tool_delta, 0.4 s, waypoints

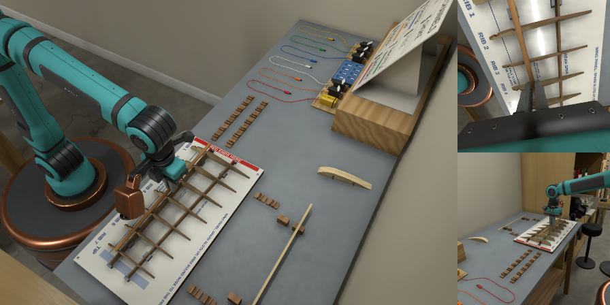R -185 746 498, 1 100 1, 83 0 -56, 7. Camera 823, -3 77 63, 100 4 0

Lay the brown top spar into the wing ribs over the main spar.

R500492514500500500493
